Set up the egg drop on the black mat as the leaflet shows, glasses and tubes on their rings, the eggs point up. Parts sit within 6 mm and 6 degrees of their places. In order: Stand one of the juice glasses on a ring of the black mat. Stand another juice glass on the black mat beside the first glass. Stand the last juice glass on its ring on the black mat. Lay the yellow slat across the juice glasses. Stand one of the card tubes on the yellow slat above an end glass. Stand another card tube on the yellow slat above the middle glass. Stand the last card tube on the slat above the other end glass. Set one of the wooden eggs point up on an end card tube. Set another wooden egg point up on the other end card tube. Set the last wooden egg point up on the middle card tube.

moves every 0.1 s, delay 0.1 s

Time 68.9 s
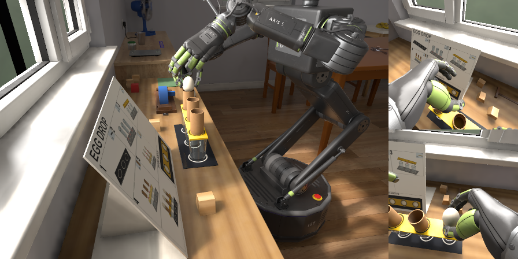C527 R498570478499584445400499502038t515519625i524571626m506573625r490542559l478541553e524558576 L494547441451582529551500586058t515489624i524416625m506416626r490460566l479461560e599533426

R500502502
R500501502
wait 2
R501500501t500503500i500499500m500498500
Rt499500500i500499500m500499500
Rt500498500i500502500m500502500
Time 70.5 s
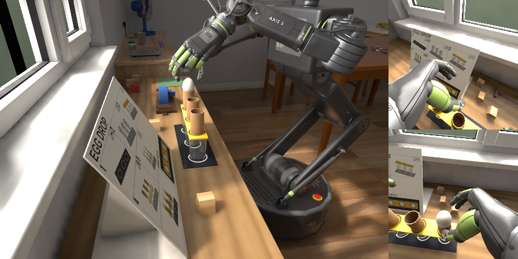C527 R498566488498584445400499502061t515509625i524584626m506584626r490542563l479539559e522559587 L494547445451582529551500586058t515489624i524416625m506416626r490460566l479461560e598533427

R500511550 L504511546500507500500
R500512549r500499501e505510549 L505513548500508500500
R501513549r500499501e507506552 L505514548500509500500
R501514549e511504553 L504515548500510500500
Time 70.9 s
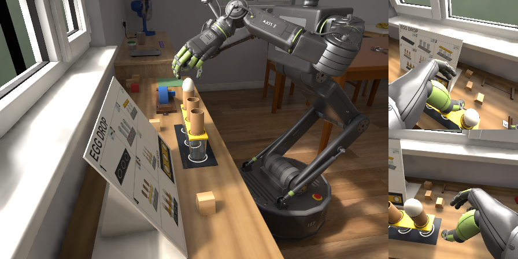C527 R497571507499584445400500502061t515509625i523584626m506584626r490541565l479539559e523563602 L495551462454582533558500581058t515489624i524416625m506416626r490460566l479461560e595535429

R500514549r500499501 L504515548500510500500
R500513549 L504515548500510500500
R500514549 L504516547500510500500
R500514548 L504516547501511500500e486509513
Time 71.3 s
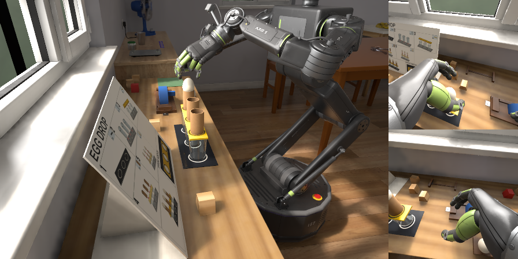C527 R497578531499584446400500502061t515509625i523584626m506584626r490540566l479539559e531564632 L497559486460582540571500570058t515489624i524416625m506416626r490460566l479461560e587541435

R500513548 L504516546501511500500e486506513
R501513548 L505517545500510500500
R501514548501500499500 L505518545500510500500
R501514549 L504518546501510500500
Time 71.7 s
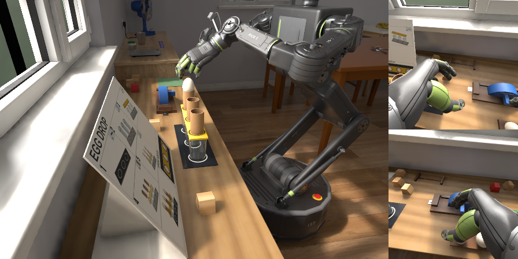C527 R496584549499584446400500502061t515509625i523584626m506584626r490540566l479539559e541559648 L498566504466582546580500560058t515489624i524416625m506416626r490460566l479461560e582543439

R500514548 L504519545501510500500
R500514547 L504521544500509500500e486512521
R501512541 L504521543500508501500e486511523
R501510533 L504523543500508501500e487513525
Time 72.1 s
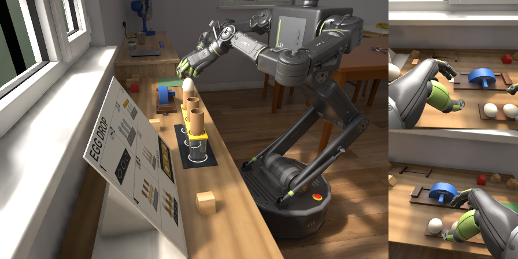C527 R496591573500584446400501502061t515509625i523584626m506584626r490540566l479539559e557540667 L499576527474582551589499546058t515489624i524416625m506416626r490460566l479461560e574550451

R501508521 L504526541501507500500e488516527
R501505510 L504528538501505500500e491517526
R501502503 L503527529
L503523519
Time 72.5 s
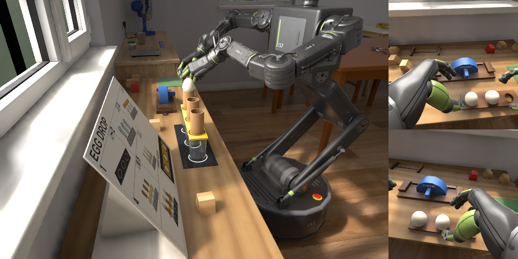C527 R496594581500584446400501502061t515509625i523584626m506584626r490540566l479539559e560534669 L500587543479582553593499538058t515489624i524416625m506416626r490460566l479461560e570555459

L502518509500500500500
L502511503
hold
L501500500
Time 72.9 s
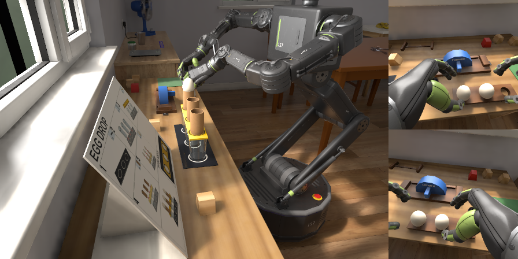C527 R496595581500584446400501502061t515509625i523584626m506584626r490540566l479539559e560534669 L501595549479582553593499537058t515489624i524416625m506416626r490460566l479461560e570561464

hold
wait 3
R501499498 L501499498
R501499497 L501499497
hold
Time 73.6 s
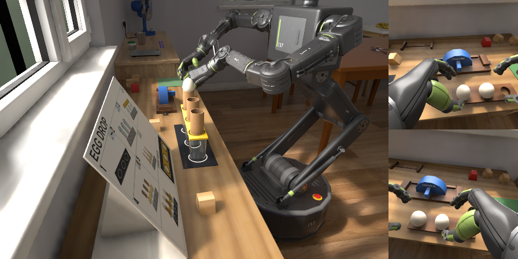C527 R496595581500584446400501502061t515509625i523584626m506584626r490540566l479539559e560535669 L501595549479582553593499537058t515489624i524416625m506416626r490460566l479461560e570561464

hold
hold
L500508505
L498518510
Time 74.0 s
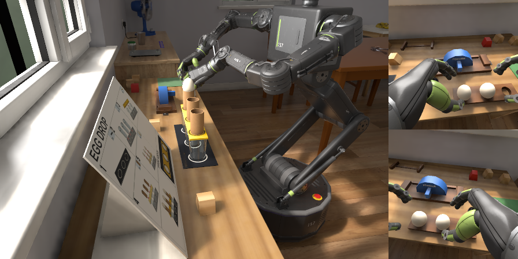C527 R496595580500584446400501502061t515509625i523584626m506584626r490540566l479539559e560535669 L500597549479582554593499537058t515489624i524416625m506416626r490460566l479461560e570562465

L497523512
L497522511500500501500e499510513
L498517509
L499510506
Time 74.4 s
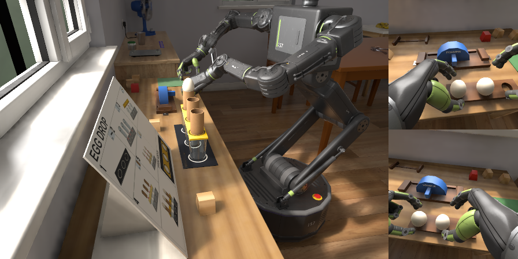C527 R496595580500584446400501502061t515509625i523584626m506584626r490540566l479539559e560535669 L499606554479582553593500537058t515489624i524416625m506416626r490460566l479461560e570566469

L500504502
hold
hold
L501499499t500494500i500506500m500506499
L501500500t500488500i500513500m500512499
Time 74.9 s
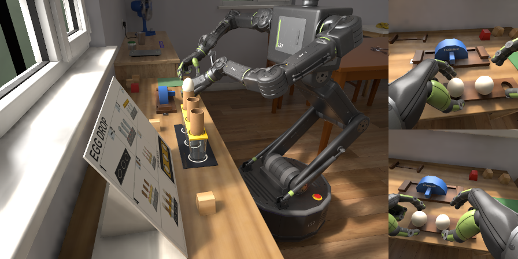C527 R496595580500584446400501502061t515509625i523584626m506584626r490540566l479539559e560535669 L499608555479582553593500537056t515489624i524417625m506417626r490460566l479461560e570567471

Lm500512500
L501500500t500493500i500507500m500507500
Lt500498500i499500500m500500499r500500499l500500499
L501498499t500496499m500500499r500500497l500500497
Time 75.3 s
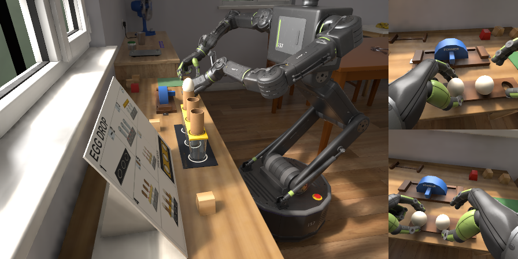C527 R496595580500584446400501502061t515509625i523584626m506584626r490540566l479539559e560535669 L498608555479582553593500537039t515481625i524427625m506427626r490460566l479461560e570567471

L501496499t500493498i499503499m500503499
L501493499t500494499r500500497
L502490498m500505499r500500497l501499498
L503486493i500503500r500500497l501499498
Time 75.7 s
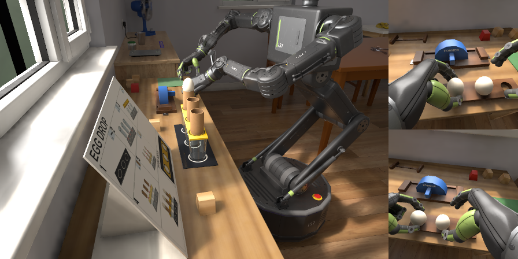C527 R496595580500584446400501502061t515509625i523584626m506584626r490540566l479539559e560535669 L499606555479582553593500537038t515480624i524427625m506426625r490460562l479461556e570566471

L509482477501498500500l501499498e505491478
L515478461501496500500m500503500r500499498l500499498e511489465
L518476452500494500500e516490461
L518478451500492500500e518491463
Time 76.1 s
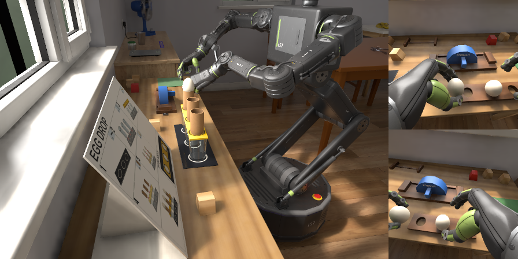C527 R496595580500584446400501502061t515509625i523584626m506584626r490540566l479539559e560535669 L504598540476581553591500542038t515480624i524427625m506427625r490459560l479459554e575563458

L517478451500490500500r499499499l500500499e519490466
L516479451499489500500e519489469
L514479451500488500500e520488470
L513479450500488499500
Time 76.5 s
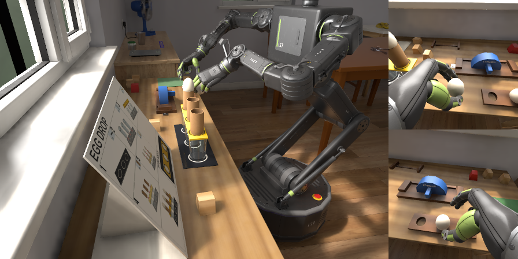C527 R496595580500584446400501502061t515509625i523584626m506584626r490540566l479539559e560535669 L510590522468582548584500555038t515480624i524427625m506427625r490459559l478459553e581559447

L512478450500488499500
L510479450500487500500
L507480449499486500500e522485478
L505479450499486500500e520483481
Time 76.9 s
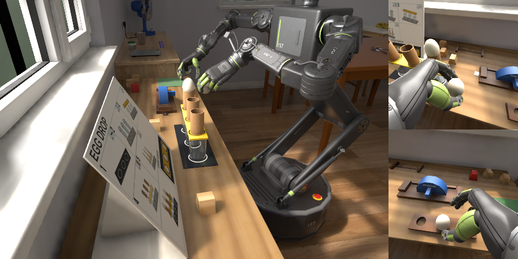C527 R496595580500584446400501502061t515509625i523584626m506584626r490540566l479539559e560535669 L514580497459582540570500572038t515480624i524427625m506427625r490459559l478459553e594553433

L503479450500486500500e520485483
L501480449500486499500e519486485
L498480449500487500500e518487487
L496481449500487500500e516487489
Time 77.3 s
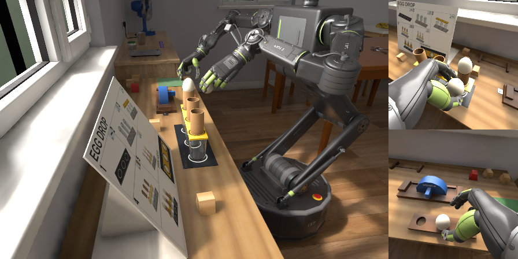C527 R496595580500584446400501502061t515509625i523584626m506584626r490540566l479539559e560535669 L515571475452582531554500584038t515480624i524427625m506427625r490459559l478459553e603546426

L494482449500488500500
L492483449499488500500
L491485449499488500500
L490487449500489500500
